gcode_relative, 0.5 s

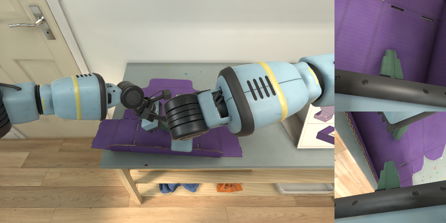R 454 -40 101, 42 -3 -91, 90 -8 42, 0. L 530 -3 18, 0 -55 -83, -100 0 0, 0. Base. Head 0 50. Camera 182 0 527, 65 0 -76, 0 -100 0

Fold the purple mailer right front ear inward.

T1 G91 G1 X-89.2 Y-91.5 Z0.9 A11.1 B13.0 C4.3 S0.0
